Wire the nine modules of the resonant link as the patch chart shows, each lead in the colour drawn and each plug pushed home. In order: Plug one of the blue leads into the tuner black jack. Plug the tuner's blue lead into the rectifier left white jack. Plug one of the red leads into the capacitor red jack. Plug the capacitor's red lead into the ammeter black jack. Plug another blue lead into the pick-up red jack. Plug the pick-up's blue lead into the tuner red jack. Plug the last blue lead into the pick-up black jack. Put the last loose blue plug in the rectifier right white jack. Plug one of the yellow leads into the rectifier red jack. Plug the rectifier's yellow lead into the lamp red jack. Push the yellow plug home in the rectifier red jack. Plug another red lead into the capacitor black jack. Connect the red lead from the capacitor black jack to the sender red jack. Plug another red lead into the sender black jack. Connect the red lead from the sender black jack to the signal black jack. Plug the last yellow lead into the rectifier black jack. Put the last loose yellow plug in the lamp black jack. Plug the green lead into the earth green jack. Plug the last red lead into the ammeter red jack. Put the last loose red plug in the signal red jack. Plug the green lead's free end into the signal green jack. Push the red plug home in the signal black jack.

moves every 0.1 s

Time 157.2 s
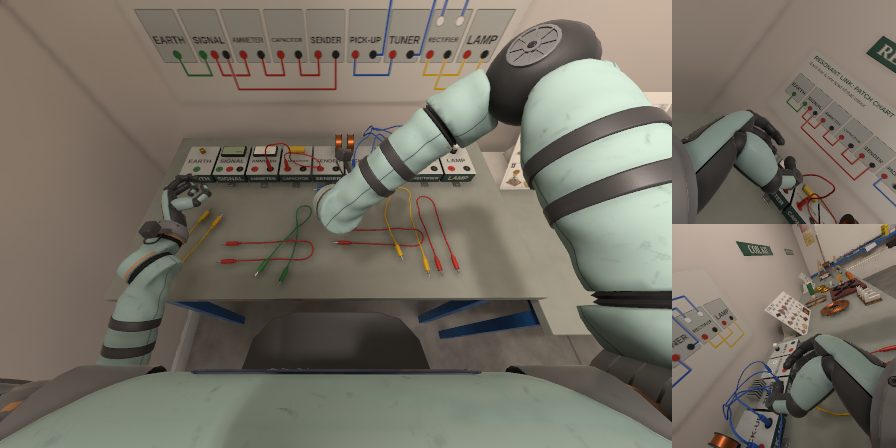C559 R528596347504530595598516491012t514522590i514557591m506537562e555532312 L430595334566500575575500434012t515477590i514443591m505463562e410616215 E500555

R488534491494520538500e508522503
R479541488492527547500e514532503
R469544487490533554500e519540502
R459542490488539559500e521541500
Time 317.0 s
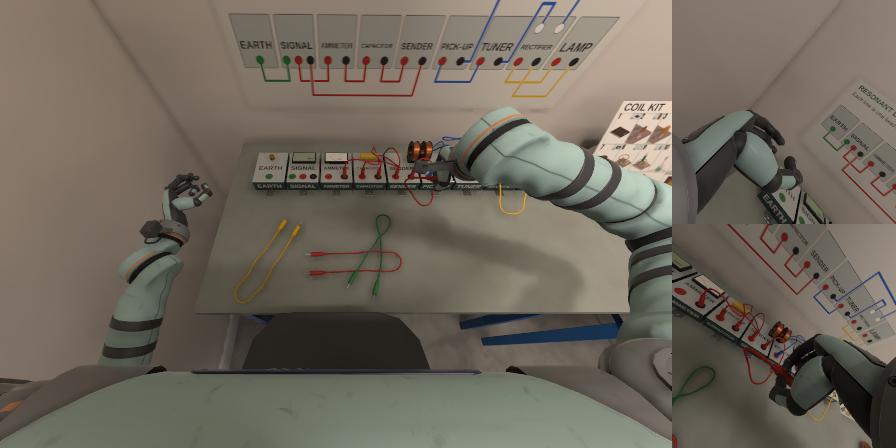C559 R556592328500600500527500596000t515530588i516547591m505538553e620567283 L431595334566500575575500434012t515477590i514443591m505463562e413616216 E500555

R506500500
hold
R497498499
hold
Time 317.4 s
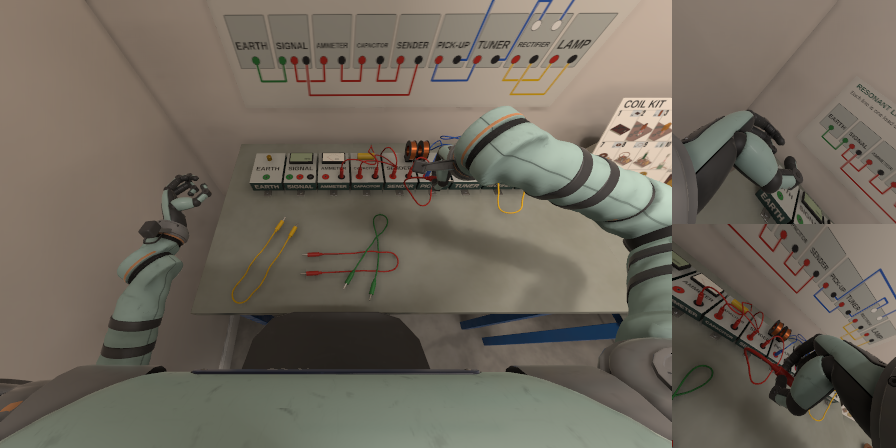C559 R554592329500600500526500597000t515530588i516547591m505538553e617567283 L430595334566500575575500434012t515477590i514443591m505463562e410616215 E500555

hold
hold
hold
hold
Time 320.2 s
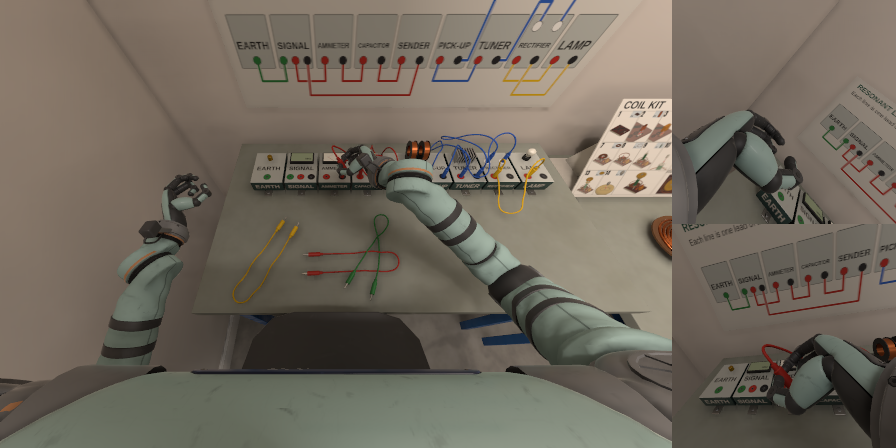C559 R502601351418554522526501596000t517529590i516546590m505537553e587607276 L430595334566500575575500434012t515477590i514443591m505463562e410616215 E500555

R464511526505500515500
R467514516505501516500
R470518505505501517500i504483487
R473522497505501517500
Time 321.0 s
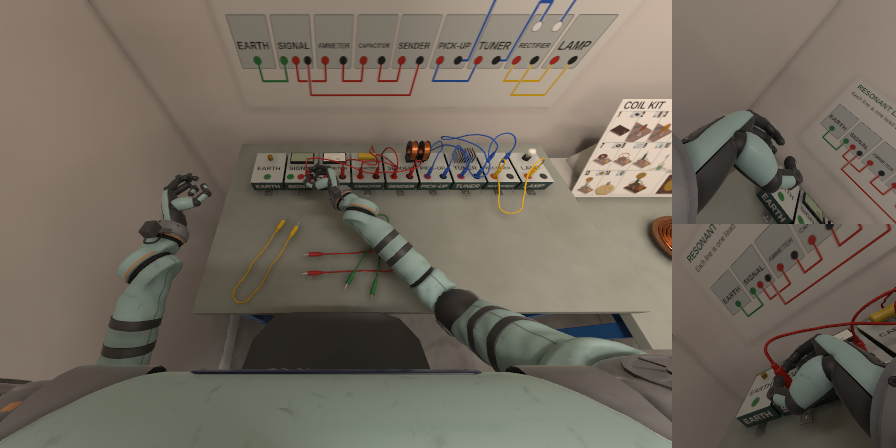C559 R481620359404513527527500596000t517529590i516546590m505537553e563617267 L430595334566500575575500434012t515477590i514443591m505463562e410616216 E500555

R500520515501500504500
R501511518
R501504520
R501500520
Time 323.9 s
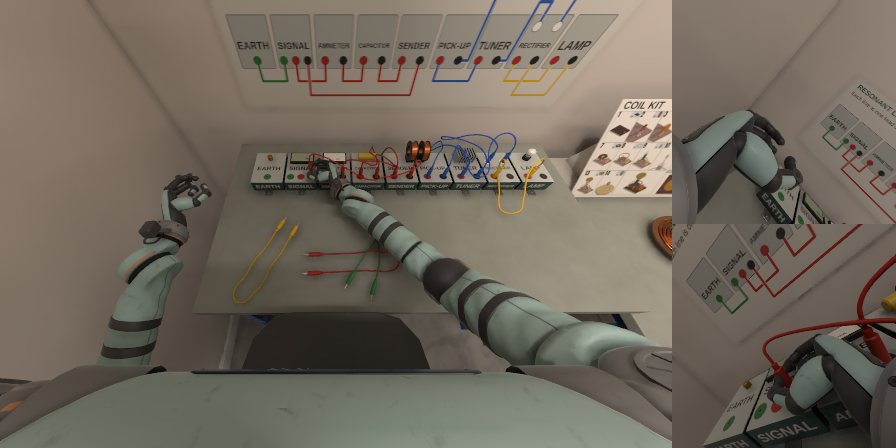C559 R481628374404511527527500596000t517529590i516546590m505537553e557609280 L430595334566500575575500434012t515477590i514443591m505463562e410616216 E500555

R501502498498500492500
R502504496497500489500
R503506496496500488500
R502506497498500492500
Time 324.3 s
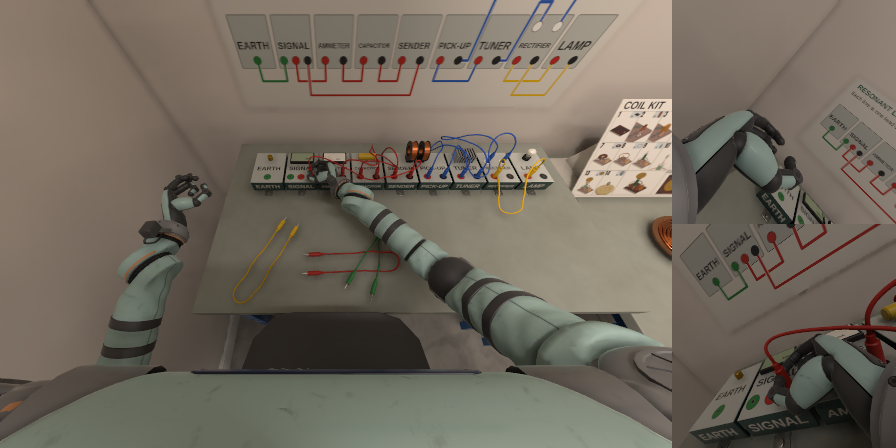C559 R482630373407526526527500596000t516529590i516546591m505537553e559609281 L430595334566500575575500434012t515477590i514443591m505463562e410616216 E500555

R502508498499500496500
R502510499
R502512499
R502510499
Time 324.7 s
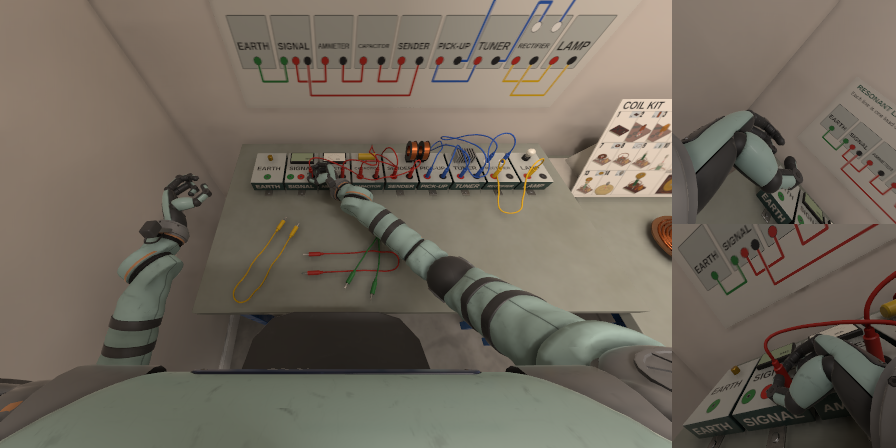C559 R481632373407528526526499596000t518530589i516547590m505537553e559609282 L430595334566500575575500434012t515477590i514443591m505463562e410616216 E500555

R502510499
R502508499
Rt500519488i504483488
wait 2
R502503499
R502500499t499515491i503486491
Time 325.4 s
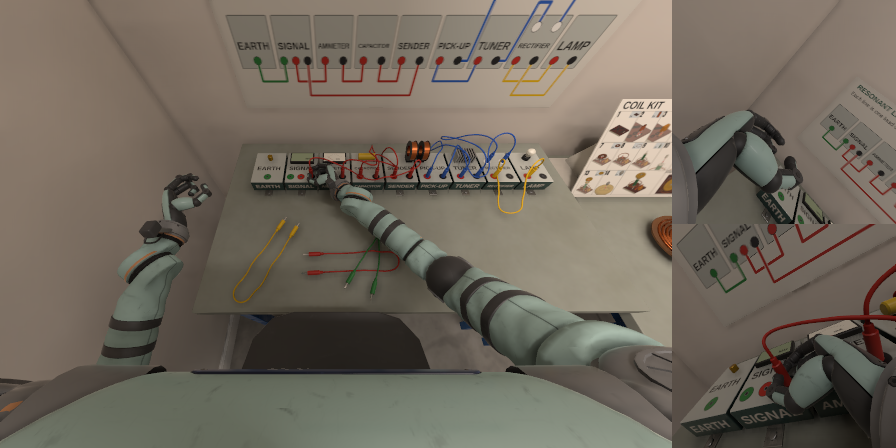C559 R481633373408529526526499596000t519530589i516547590m505537553e558609282 L430595334566500575575500434012t515477590i514443591m505463562e410616216 E500555

R502499499t500505497i501495497
Rt500499500i501500500
R502500499t500499500i500501500
Rt500499500i500502500
Rt500498500
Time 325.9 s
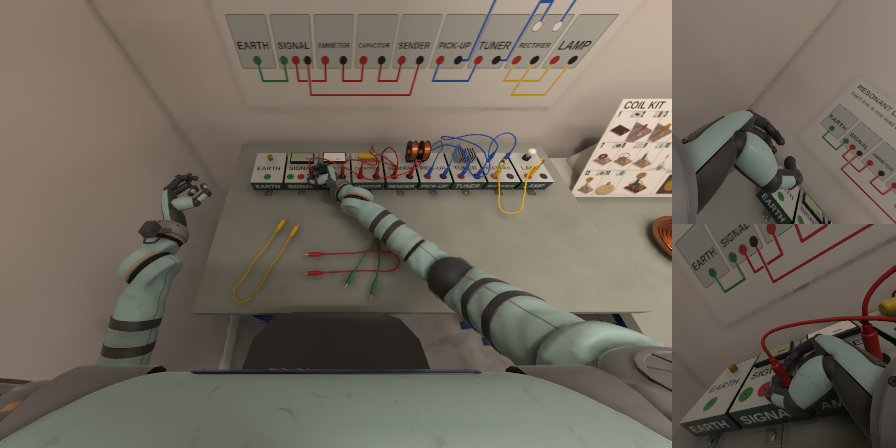C559 R482633373408529526527500596003t519527590i516548591m505537553e559609281 L430595334566500575575500434012t515477590i514443591m505463562e410616216 E500555

Rt499495500i499507500m500500502
Rt497493500i499508500m500498504
Rt496496500m500499508
Rt497499501i499503501
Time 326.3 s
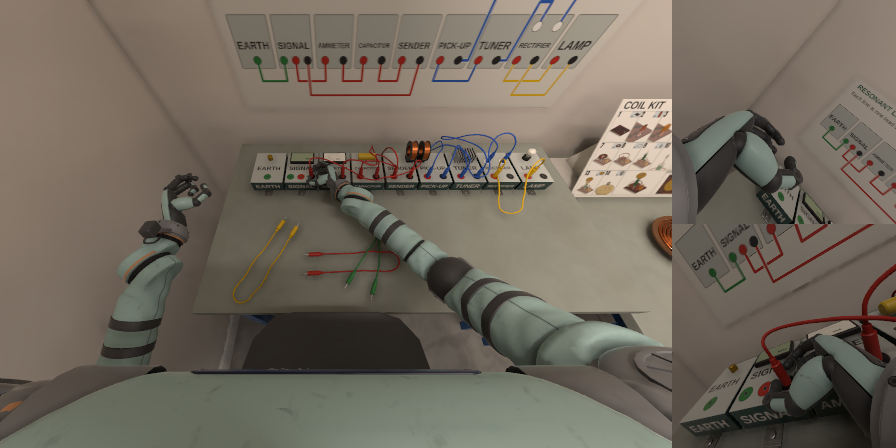C559 R482633373408529526527500596012t516521590i515556591m505536557e559609281 L430595334566500575575500434012t515477590i514443591m505463562e410616216 E500555

Rm500500506
R505498499t499501500m500501506
R508495498m500502506
R512489496
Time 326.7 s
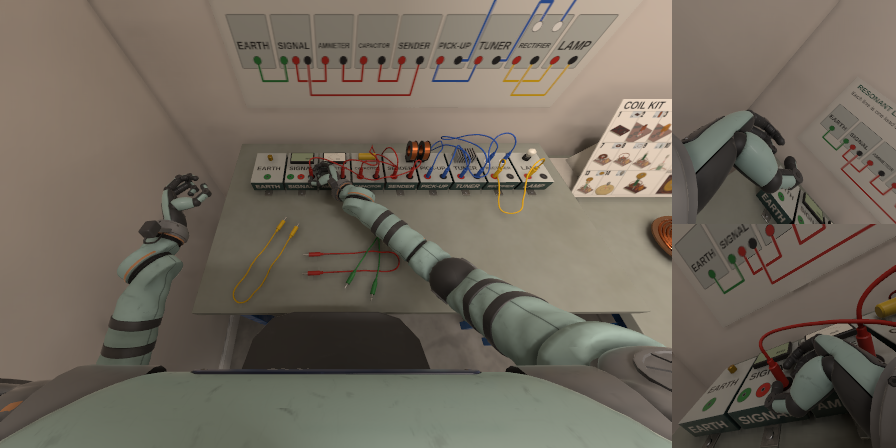C559 R483632372408529526527500596012t515522590i514557592m505536564e561609280 L430595334566500575575500434012t515477590i514443591m505463562e410616215 E500555

R515482495m500501501e522500500
R512472494m500500499e522497502
R507464494e519495504
R504460494m500500498
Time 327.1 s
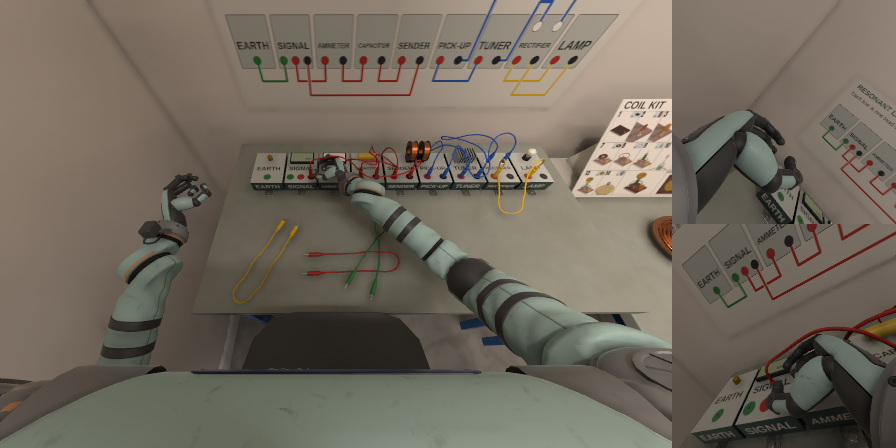C559 R488621370408529526527500596012t515522590i514557592m505537565e569609280 L430595334566500575575500434012t515477590i514443591m505463562e410616215 E500555

R503459492
R504458486m500500498
R506458480
R506459476m500499499e513499497
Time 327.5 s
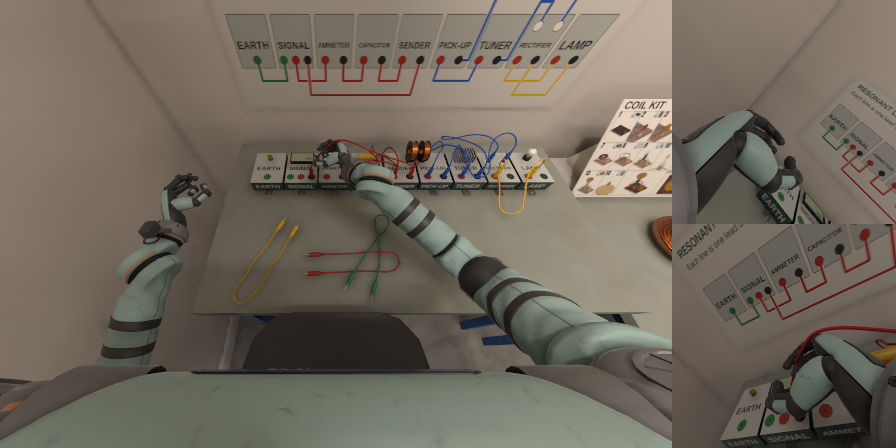C559 R489604364408529526527500596012t515522590i514557592m505537563e575608280 L430595334566500575575500434012t515477590i514443591m505463562e410616215 E500555

R506462476m500499499e511498498
R506469480e508499499
R506477485i500499499m499499498e505499500
R505483490e503498501
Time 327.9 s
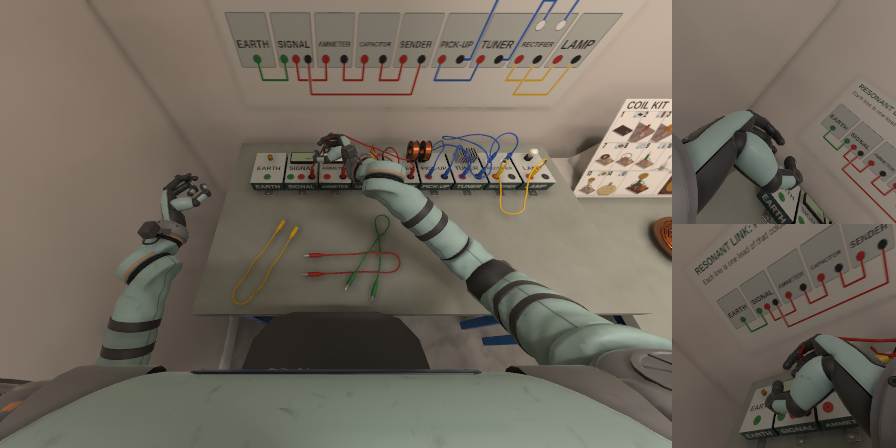C560 R491594356407529525526503596012t515523590i514557592m506537563e579608277 L430595333566500575575500434012t515477590i514443591m505463562e411616213 E500555

hold
Rm499498499
hold
hold
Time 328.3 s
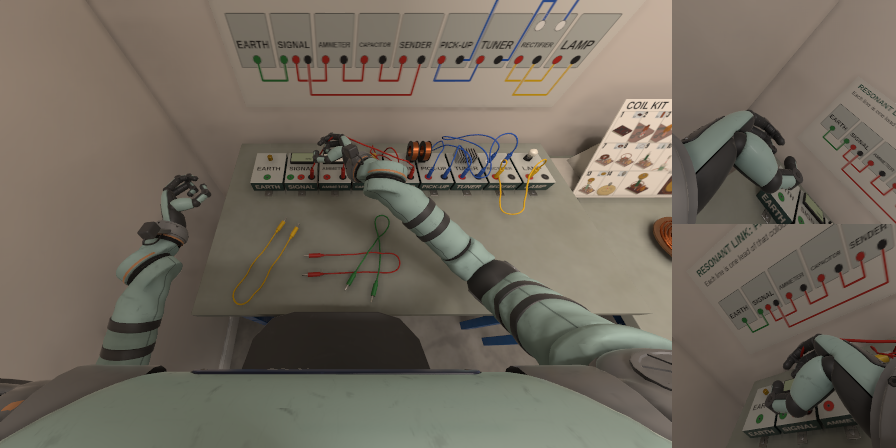C560 R491594355407528524526503597011t515523590i514557591m505536562e579608277 L430595333566500575575500434012t515477590i514443591m505463562e411616213 E500555

hold
Rm499501500
Ri500499500
hold
Rm500501501
Rm501501501
hold
Rm501501501
hold
Rm500501501
Ri500498500m500501501
hold
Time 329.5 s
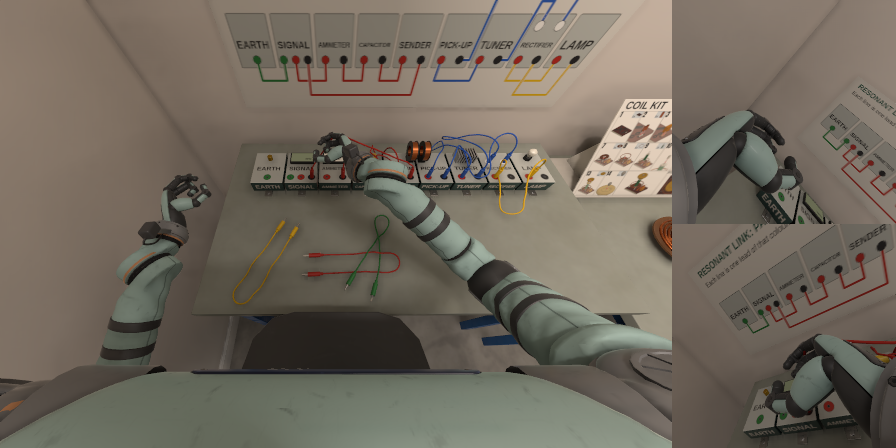C560 R491593355407527524526503597011t515523590i514556592m505536563e579608277 L430595333566500575575500434012t515477590i514443591m505463562e411616214 E500555

Rm500501501
hold
Ri501498500
hold
hold
Rm500500501
hold
hold
hold
Rm499501501
hold
hold
hold
hold
Ri500499500
hold
hold
Rm500501500
hold
hold
Ri500499500
hold
hold
hold
Rm501500501
hold
hold
hold
hold
Rm499501500
hold
hold
hold
hold
Rm500500501
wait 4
Ri501499499
R503491497
hold
hold
Rm499500500
hold
Ri501499500
hold
hold
Ri501499501
R503492497
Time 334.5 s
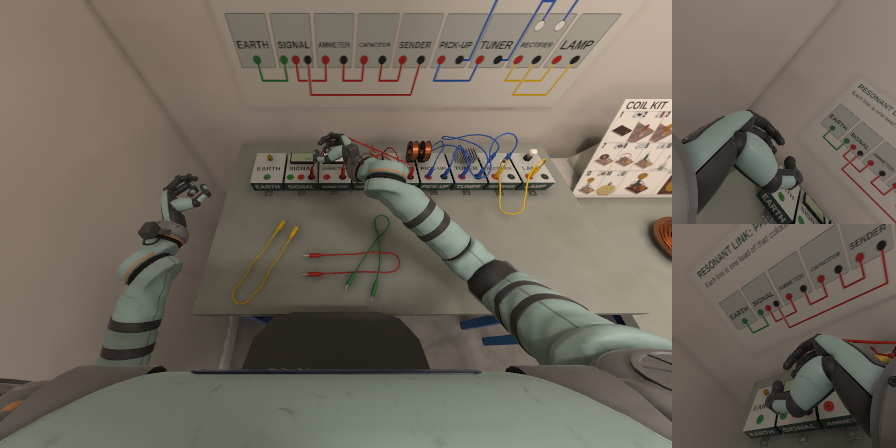C560 R491593355407527524526503597011t515523590i514556591m505536562e579608277 L430595333566500575575500434012t515477590i514443591m505463562e411616214 E500555

R503496497501502498500m500501500
R503500497499502499500
R503505497496503499500
R503511497494503500500m501501501
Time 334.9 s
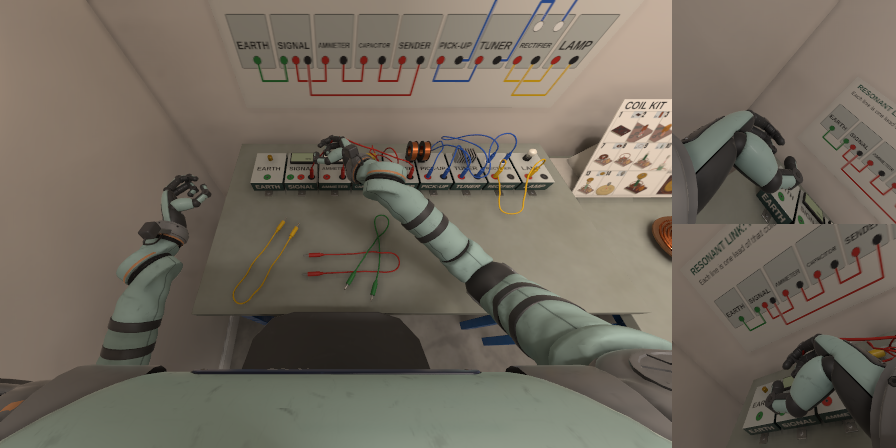C559 R491595356407528525528508596011t515523590i515556592m505537562e577609277 L430595333566500575575500434012t515477590i514443591m505463562e411616214 E500555

R502515495492504501500
R501516493490504501500i500499499
R500516490490503501500i499500499m500500501
R500516486489503502500e496508489
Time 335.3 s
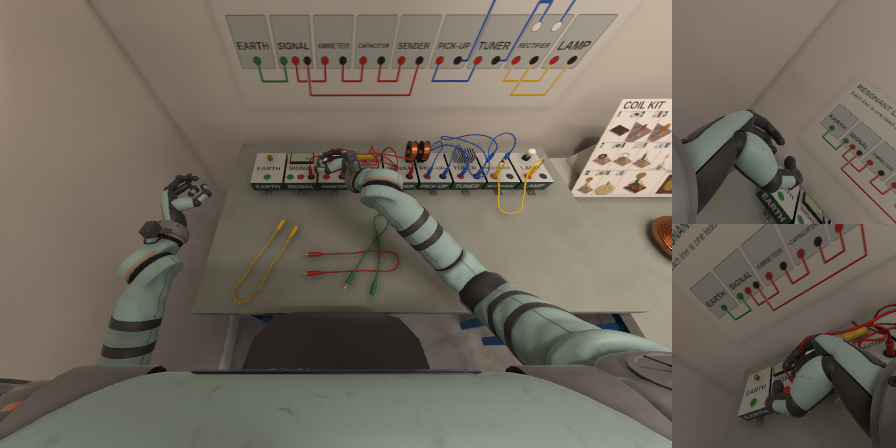C559 R491603353408529525532522592011t515523590i515556591m506537563e575613274 L430595334566500575575500434012t515477590i514443591m505463562e410616215 E500555

R500515484488504503500e496508488
R501514484489504502500e495508487
R501512484491503502500m500499500
R500509484493502502500
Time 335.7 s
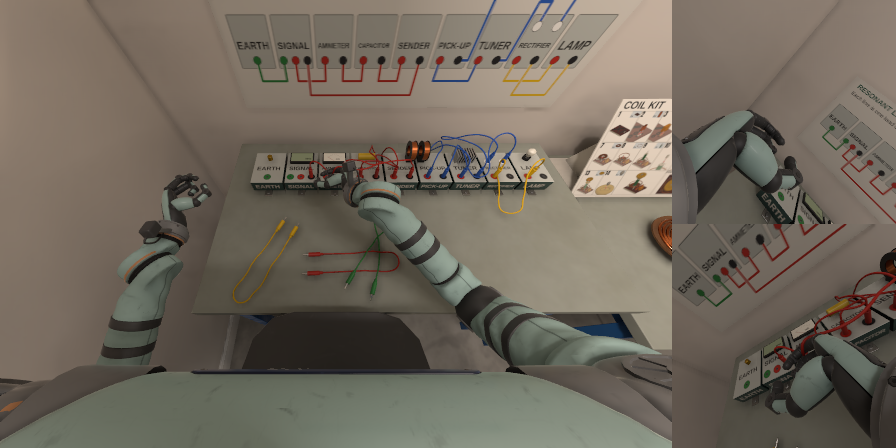C559 R491610347408529526536538585011t515523590i515556591m506537563e572616267 L430595334566500575575500434012t515477590i514443591m505463562e410616215 E500555

R500506483495501501500
R501504482497500500500m499500499
R501502482498500501500
R501501483498501501500i499501500
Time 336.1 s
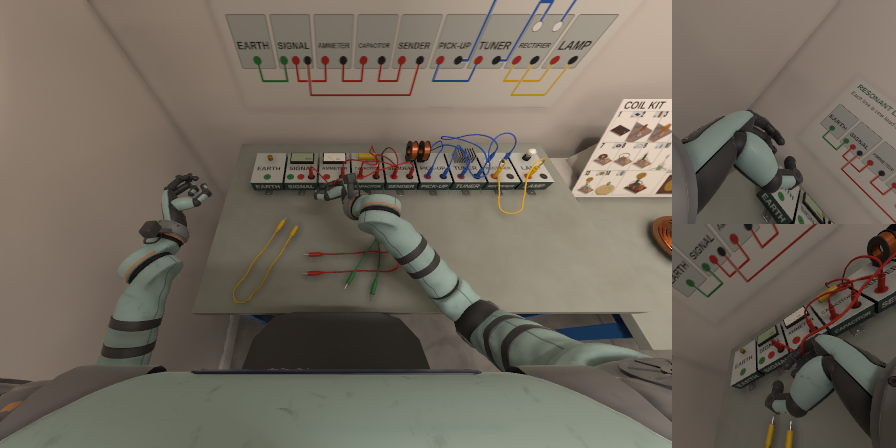C559 R491612339408529525536543583011t515523590i515556591m505537563e572619261 L430595334566500575575500434012t515477590i514443591m505463562e410616215 E500555

R501501486
R501500489499500500500i499500500
R502499492
Ri500498500m501500500
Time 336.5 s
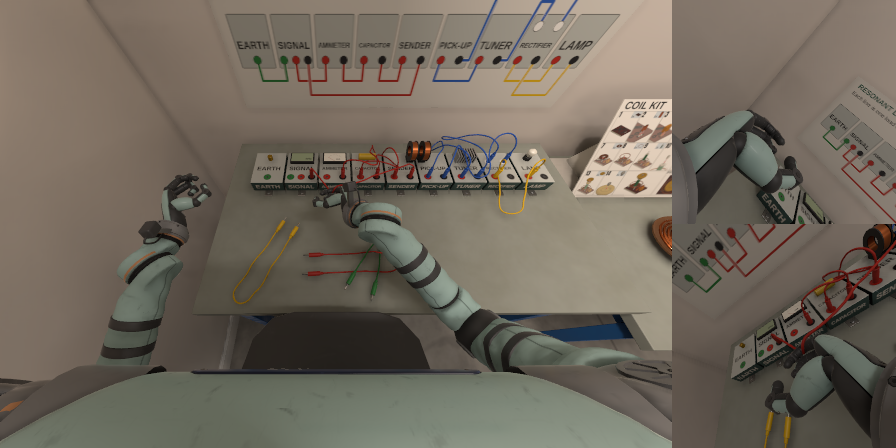C559 R490613335407529524535545582013t515523590i514559592m505537562e572620257 L430595333566500575575500434012t515477590i514443591m505463562e411616215 E500555

Ri500497500
R503497497
R503497498500502500500t499496500i498501499
R503497501500504499500t499490501i497508499e499499503
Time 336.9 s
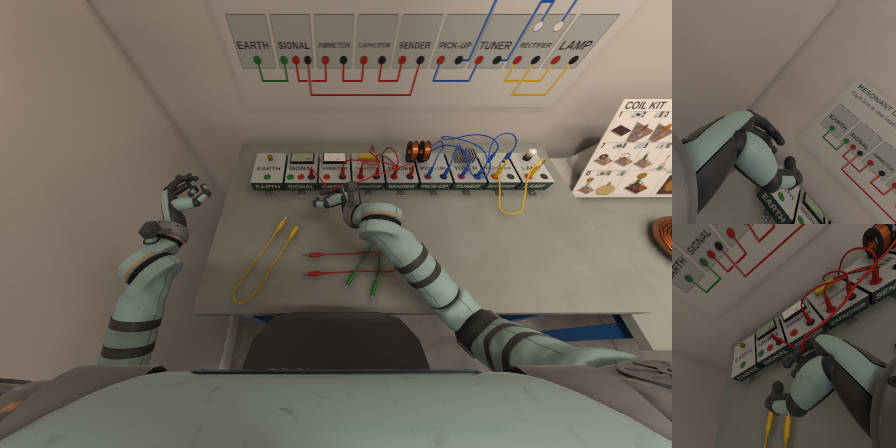C559 R491613335407528524535545582013t514522590i515559592m506537563e572620257 L430595333566500575575500434012t515477590i514443591m505463562e411616215 E500555

R503497504500506499500t498486502i496515501e498498506
R502497508500509500500t499484508i497522508e494499507
R502496511500511500500t500485512i498527510e487500504
R503496510500511499500t501487511i500517508
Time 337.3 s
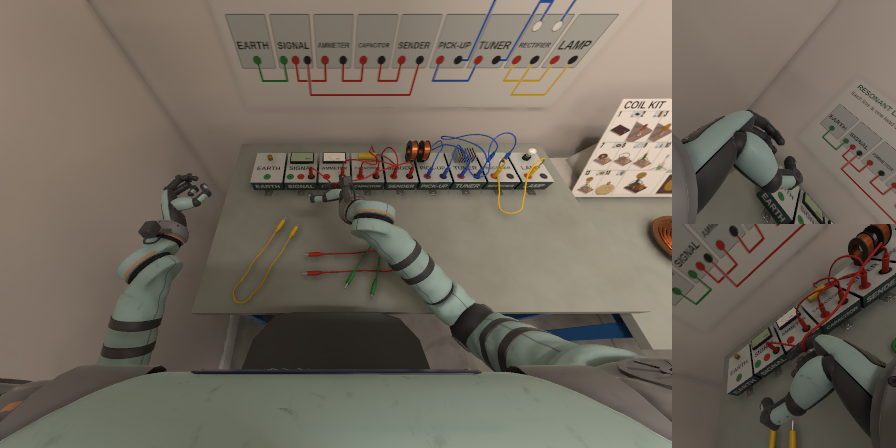C559 R491612340411529536546545577048t513502601i511589602m506537563e570620261 L430595334566500575575500434012t515477590i514443591m505463562e410616215 E500555

R503497508500511499500i501502504
R503497505500511500500t500496502i502492503
R503497502500511500500t499498501i501492503
R503498501501511500500i501495502
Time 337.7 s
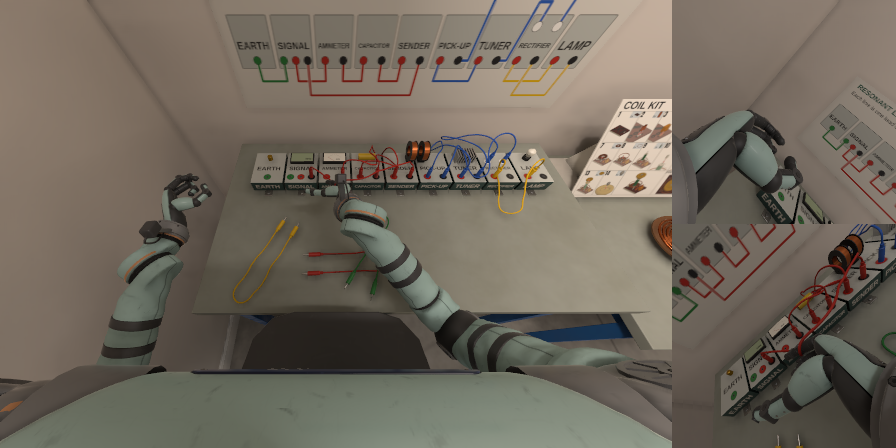C559 R492612343418529549557545568052t513495605i513583606m506537563e562621258 L430595334566500575575500434012t515477590i514443591m505463562e410616215 E500555

R503498501501510500500i500497501
R503497501500510500500
R503497501500511500500e486500496
R503497500500511500500i499501500m499500500e491499502
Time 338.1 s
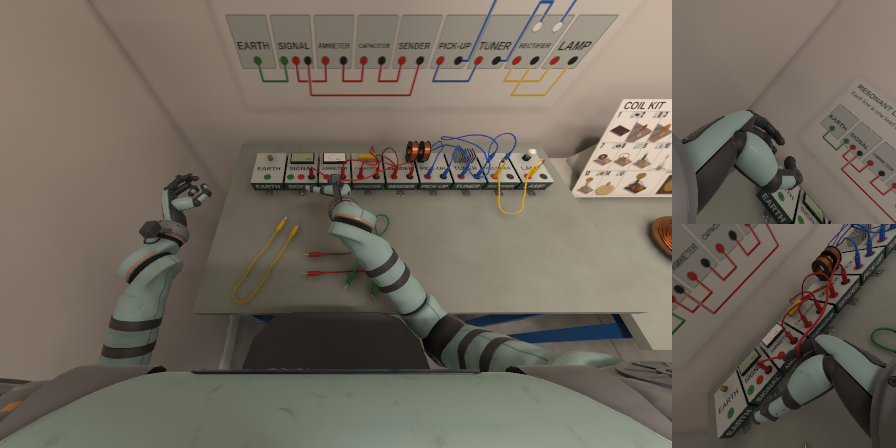C559 R493612344426529561567545559050t513495605i513580607m506536562e555621255 L430595334566500575575500434012t515477590i514443591m505463562e411616215 E500555

R504497500500510500500i499502500e495498505
R504498501500510499500i499503499e496498506
R505497500500510499500e495498506
R508496498500509500500i499505499e493500499
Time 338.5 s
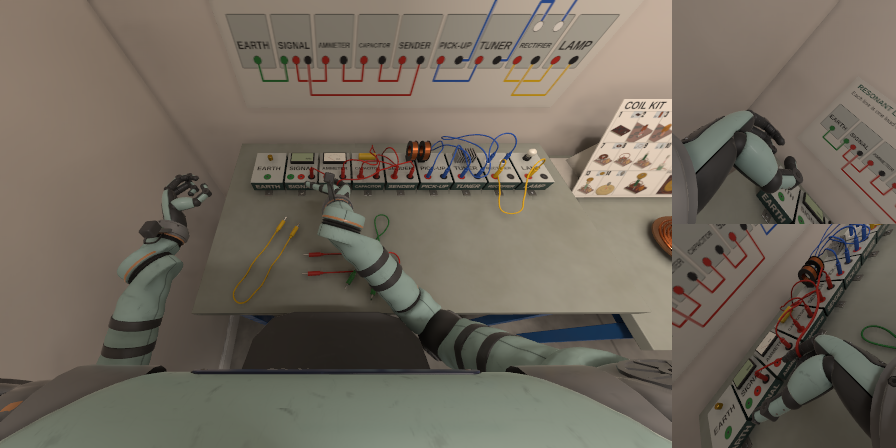C559 R495611345436529571574545549050t513495605i514578607m505537563e554620257 L430595334566500575575500434012t515477590i514443591m505463562e411616215 E500555

R512496496500506500500i498507498e493502492
R517495494500504499500i498508498e500503490
R522494492i498509498
R525494490i498512497
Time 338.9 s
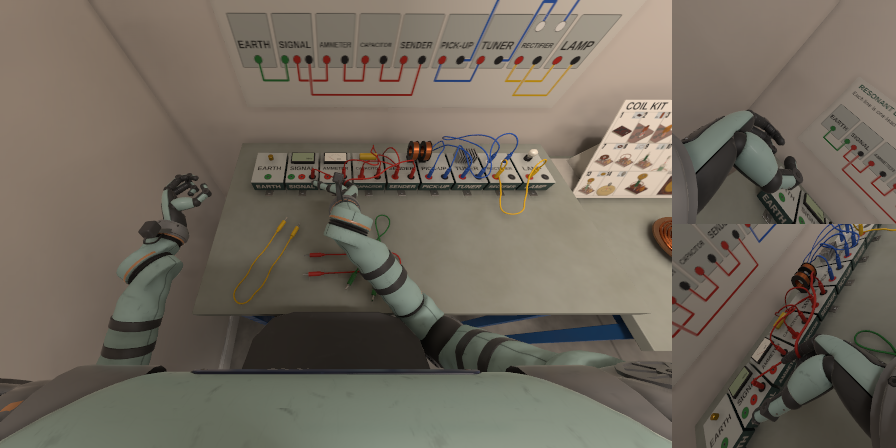C560 R500610344437529572575546547048t513495605i513575607m505536562e555621254 L431595333566500575575500434012t515477590i514443591m505463562e412616214 E500555

R527494488i498514496
R529493487i498517495m500501501
R525494488i499505498e511502492
R519497494i501498501e512501496
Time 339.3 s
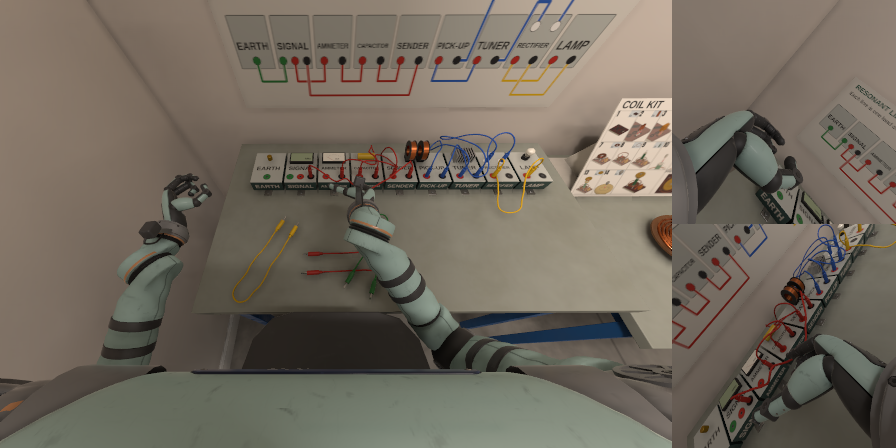C559 R508609341438529573576545546054t513495605i512587604m505537563e559623251 L430595334566500575575501434012t515477590i514443591m505463562e410616216 E500555

R516497497i501496501
R517497496500500500500
R519496494
R520495493
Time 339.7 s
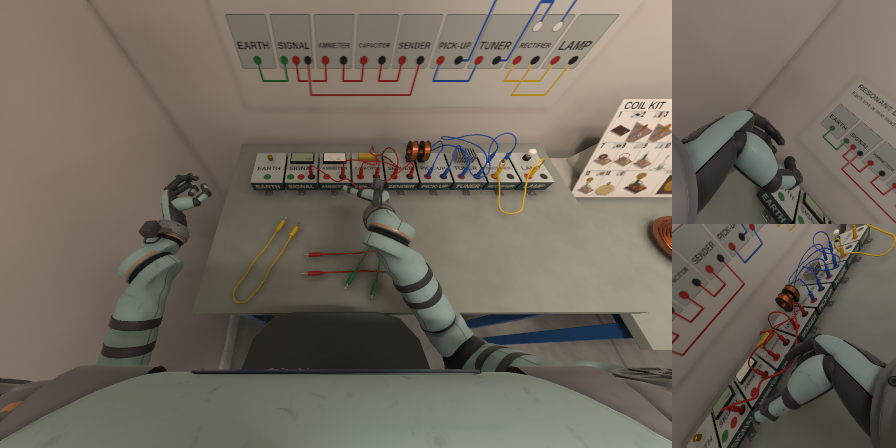C559 R518608339439529573576545546052t513495605i513583605m505537563e565624247 L430595334566500575575500434012t515477590i514443591m505463562e411616215 E500555

R519495493e513500495
R514496495
R509497497
R505499498
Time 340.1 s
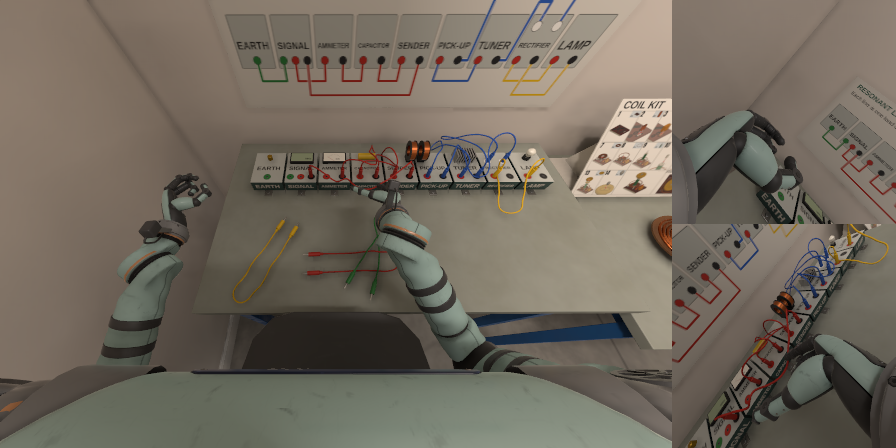C559 R523607337439529573577545546052t513495605i513583605m505537563e569624245 L430595334566500575575500434012t515477590i514443591m505463562e410616216 E500555

R502499499
hold
hold
R499498499501498499500t500502499i500497498
R496499499502495497500t500505496i500491491
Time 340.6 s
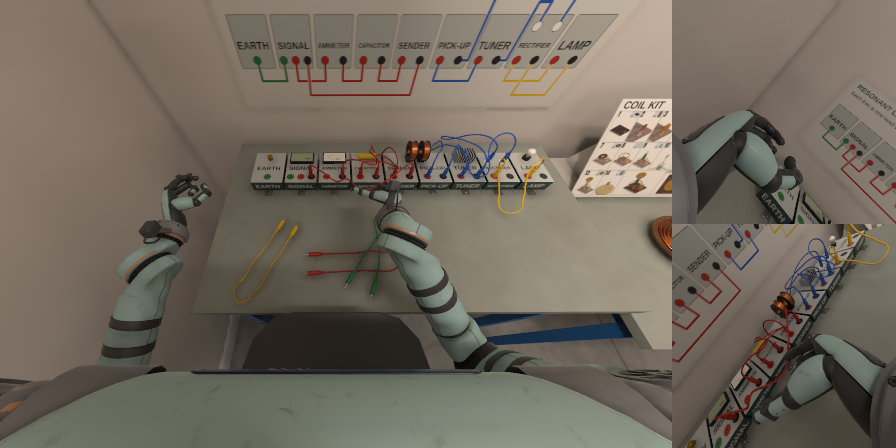C559 R523607337438529573576544547051t513496605i513582605m505537563e570624245 L430595334566500575575500434012t515477590i514443591m505463562e410616216 E500555

R494499498503492494500t500509491i500487486
R492500497503489491500t500512487i500490488e513497504
R490500497504486490500t500511489i501490494e511497504
R488499497505485490500t500511493i501490498
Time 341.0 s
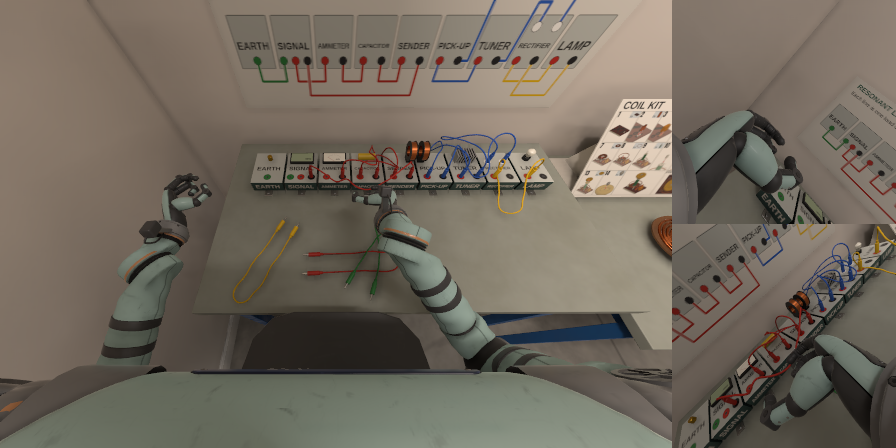C559 R518608336431534564572532561031t513509593i513567592m505537563e574623246 L430595334566500575575500434012t515477590i514443591m505463562e410616216 E500555

R488499497505485490500t501509497i502489500
R489499497505485490500i501495500
R489499497504485490500i501496500
R488500497504485489500t501505500i500498500e520489519
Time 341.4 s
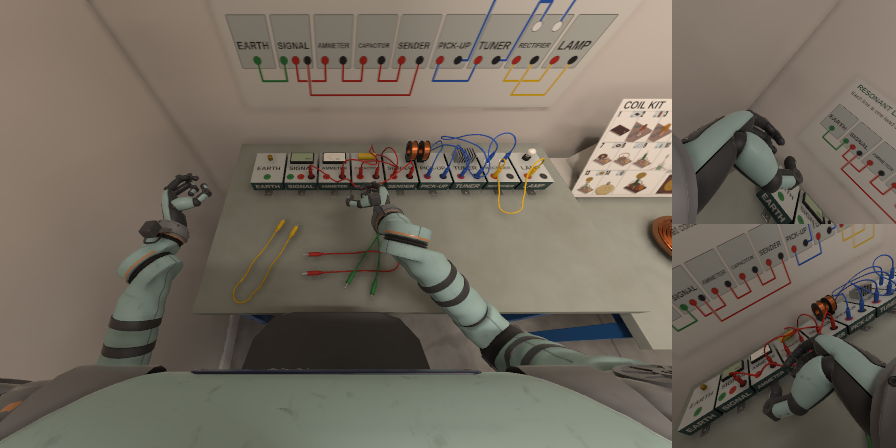C559 R513608335425541552562518576018t514517590i514558592m505537563e583620252 L430595334566500575575500434012t515477590i514443591m505463562e410616216 E500555

R488499497505485489500t499499500i500496499m500500499e519487521
R488499497505485490500t500507498i501490496m500500497e517487520
R488499497504485490500t500502500i499500500m500499500e515486520
R488499497504485490500t501505499i501497499m501500500e513485521
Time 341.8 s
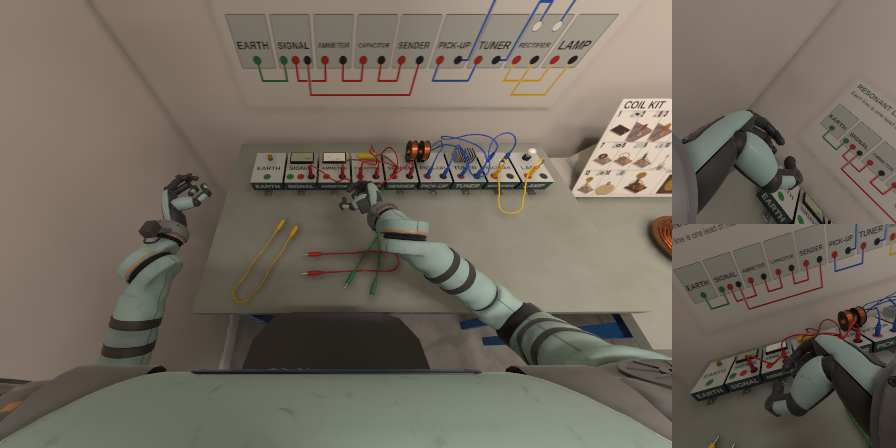C559 R507609333422552536543502590009t514522590i515552590m505537561e590614261 L430595334566500575575500434012t515477590i514443591m505463562e410616216 E500555

R488499497504485490500t500500501i499505502m500500502e512484522
R488500497505485489500
R488500497505485489500
R488500497504485490500
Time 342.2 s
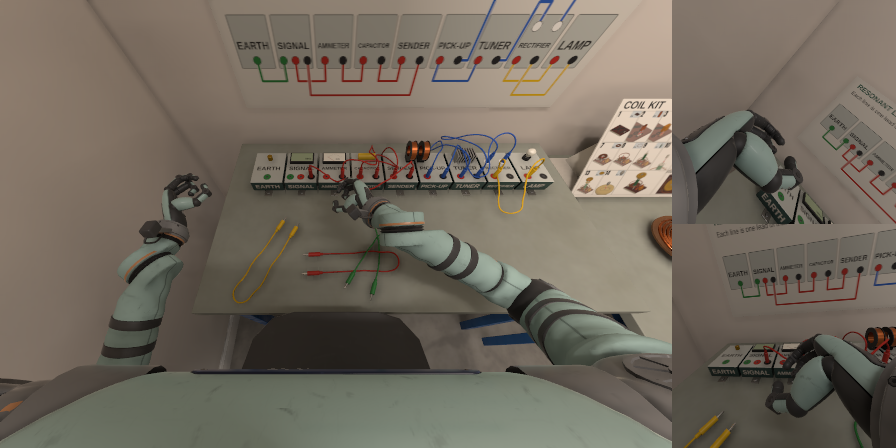C559 R501610332425563523521490597011t514522591i514556592m505537563e594607270 L430595334566500575575500434012t515477590i514443591m505463562e410616216 E500555

R488500497504485490500
R489501497504485490500
R488500496504485490500
R488500497505485489500e501478524
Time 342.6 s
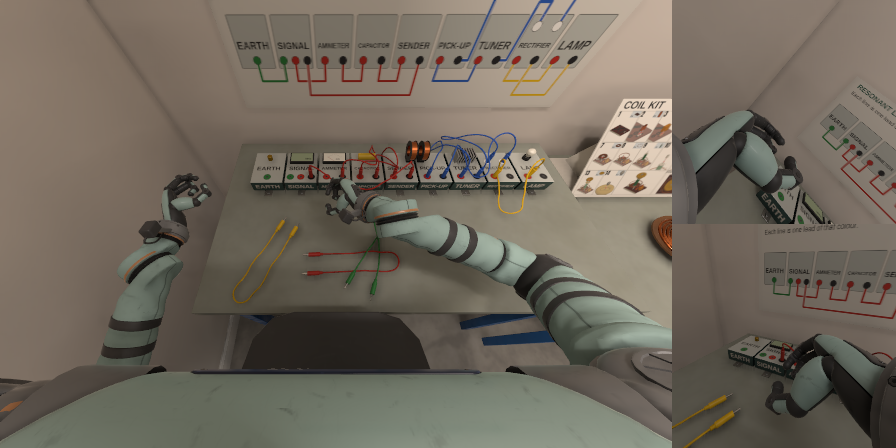C559 R496611331432573511497482598012t514522591i514556592m505537563e595600279 L430595334566500575575500434012t515477590i514443591m505463562e410616216 E500555

R488501497505485489500e499477524
R488501497504486490500e497478523
R488500497504486490500e494479522
R488500497504485489500
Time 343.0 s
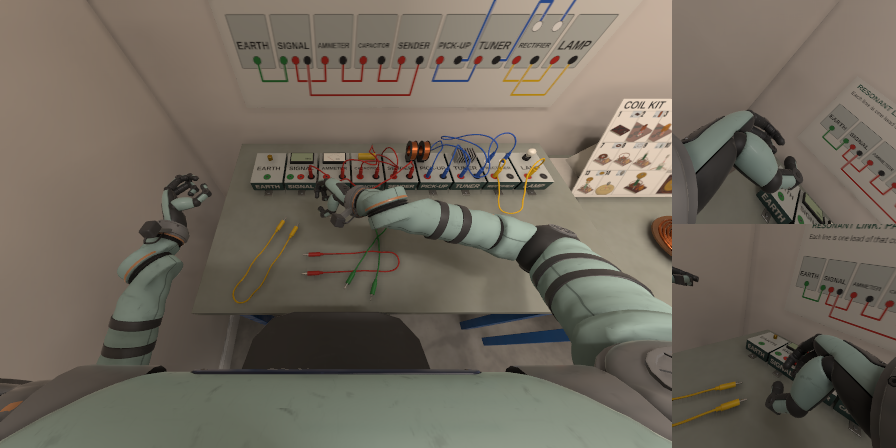C559 R491613330444583503472478594012t514522591i514556592m505537563e594590289 L430595334566500575575500434012t515477590i514443591m505463562e410616215 E500555

R487500496504485489500
R487501496504485490500
R487500496505485490500
R488501496505485489500
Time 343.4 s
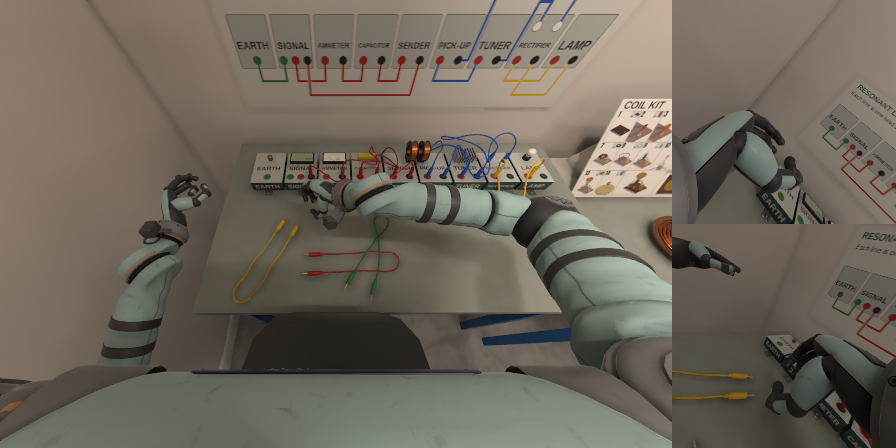C559 R485614328458591497448479583012t514522591i514556592m505537563e589581298 L430595334566500575575500434012t515477590i514443591m505463562e410616215 E500555

R487503496504485489500
R487505497504486490500
R488507496504486490500
R488509496505485489500
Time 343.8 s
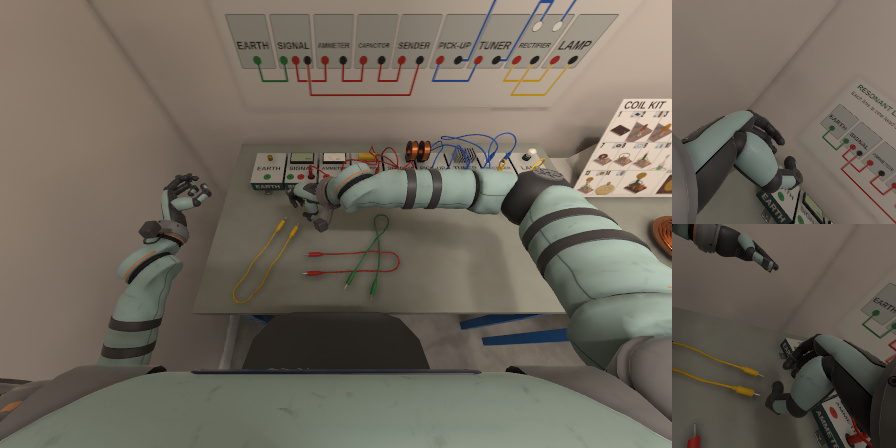C559 R480617327474597496428484568012t514522591i514556592m505537563e582573305 L430595334566500575575500434012t515477590i514443591m505463562e410616215 E500555

R488511496505485489500
R488511496504486490500
R488510497504487490500
R489509497504487491500
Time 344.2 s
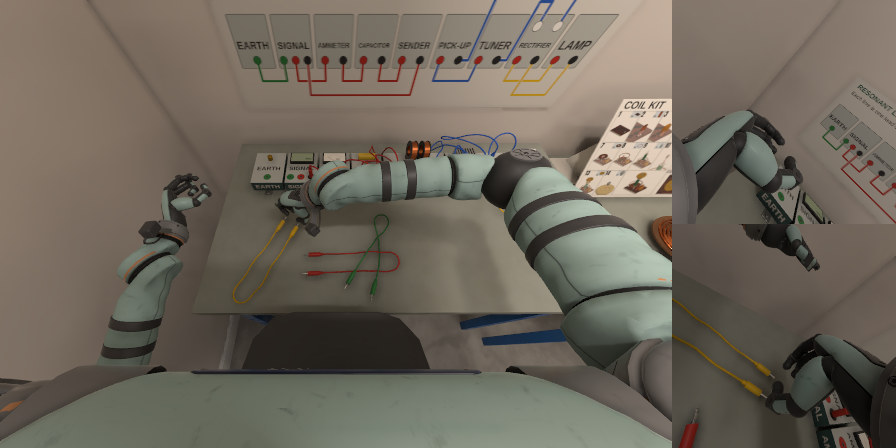C559 R475623326491600498413493549012t514522591i514556592m505537563e571568309 L430595334566500575575500434012t515477590i514443591m505463562e410616215 E500555

R492507497503490493500
R496503497502494496500
R499500498501497498500
R500499499
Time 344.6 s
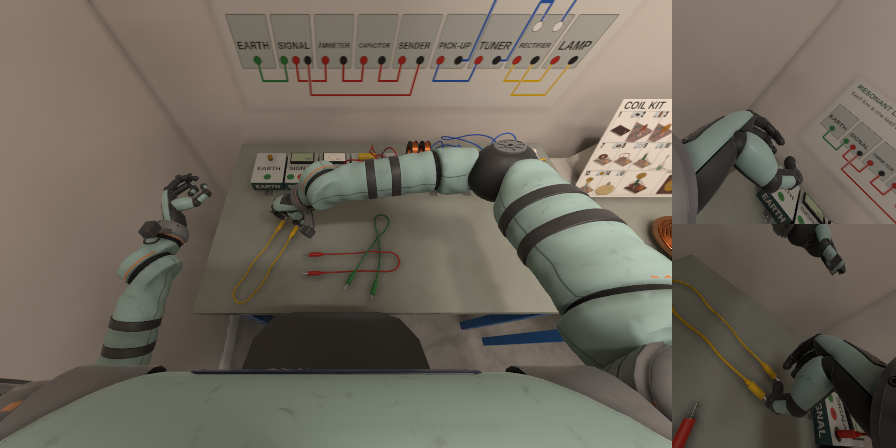C559 R472626325499600501408499539012t514522591i514556592m505537563e566565310 L430595334566500575575500434012t515477590i514443591m505463562e411616215 E500555

hold
hold
R501504499
R501511499
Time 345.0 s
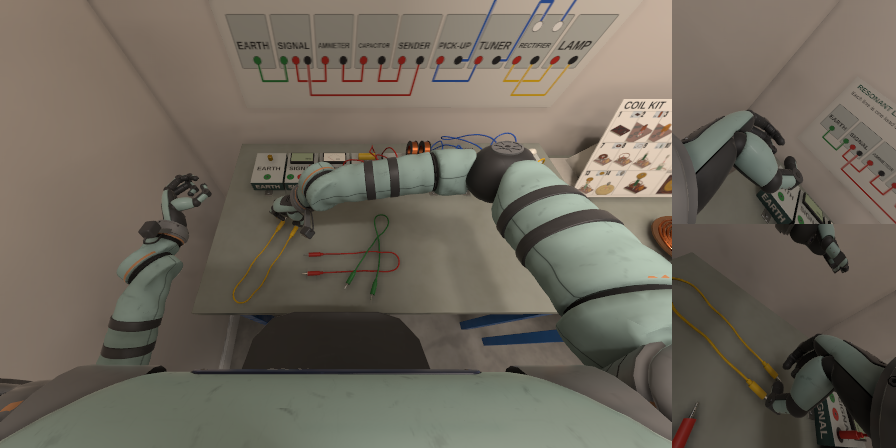C559 R472628325499600501408499539012t514522591i514556592m505537563e566566310 L430595334566500575575500434012t515477590i514443591m505463562e410616215 E500555

R500519500500501500500
R500524500
R500525499
R500523499e496514495
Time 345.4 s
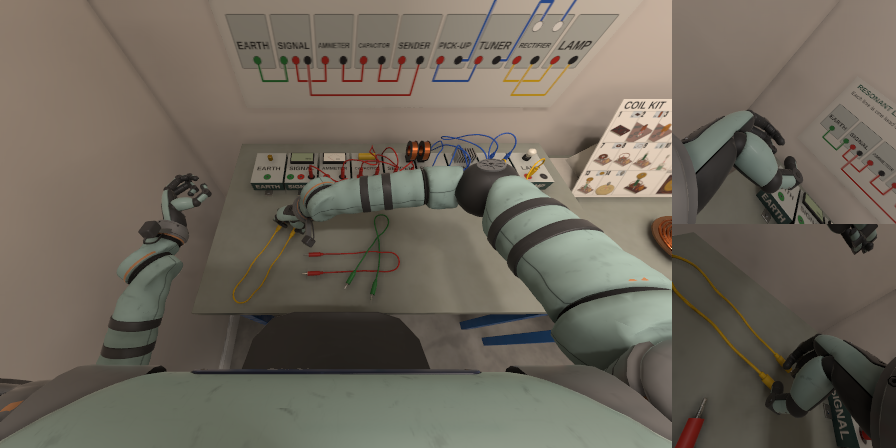C559 R472638326499600501408499540012t514522591i514556592m505537563e564573308 L430595334566500575575500434012t515477590i514443591m505463562e410616215 E500555

R500518499e496510496
R501513500501501500500e497509496
R501509500e499507497
R501506499e499504498
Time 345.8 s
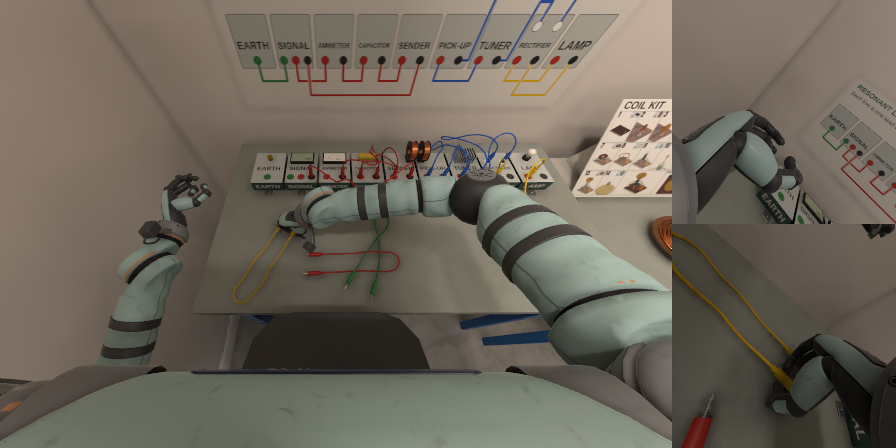C559 R472645326499600501409499541012t514522591i514556592m505537563e563577306 L430595334566500575575500434012t515477590i514443591m505463562e410616215 E500555

hold
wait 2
Rt501505500i501495500
hold
Ri501495500
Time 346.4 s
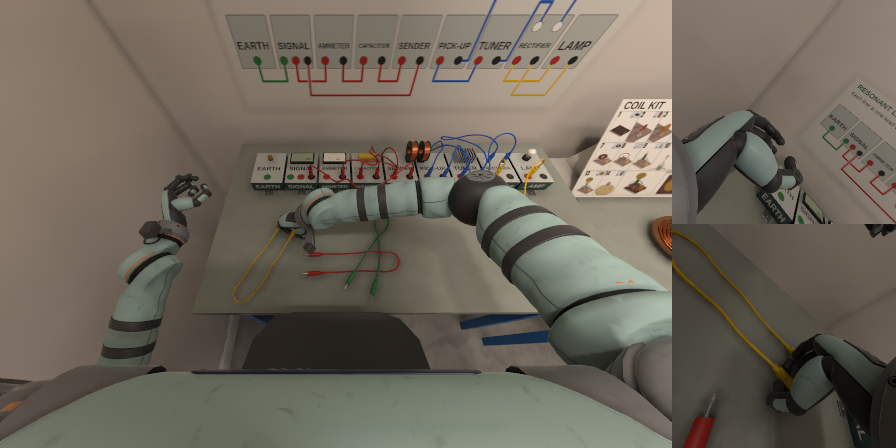C559 R472645326499600501409499541007t515525591i515553592m505537563e563577306 L430595334566500575575500434012t515477590i514443591m505463562e410616215 E500555

Ri500495500
Rt500501500i500495500
Rt500501500i501495500
Rt500502500i500499500
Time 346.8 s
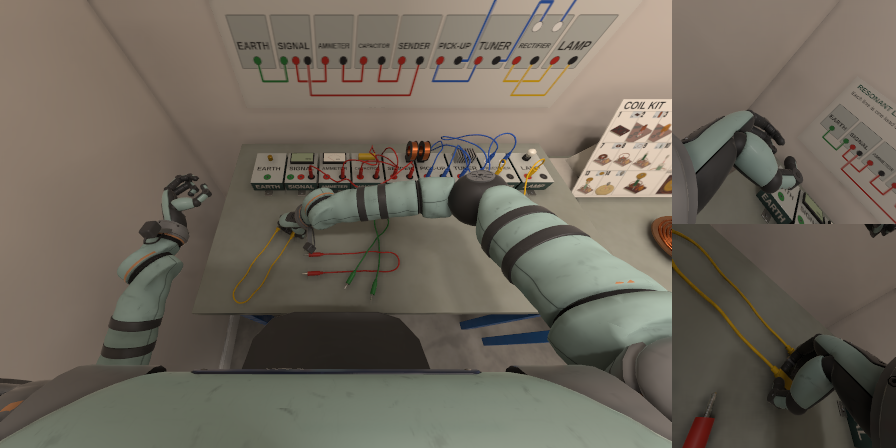C559 R472645326499600501409499541003t515527591i515549592m505537563e563577306 L430595334566500575575500434012t515477590i514443591m505463562e410616215 E500555

Rt500506496i501493495m500500499
Rt502514491i503486490m500500497
Rt503520487i505481485
Rm500500497
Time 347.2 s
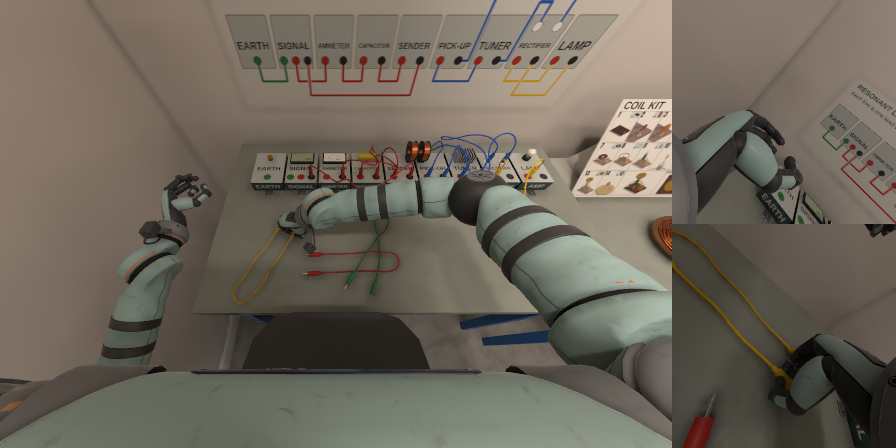C559 R472645326499600501409499541000t515529590i516547591m505537560e562577306 L430595334566500575575500434012t515477590i514443591m505463562e410616215 E500555

Rt502520487i504480486m500500497
hold
Rm500500497
Ri504480485
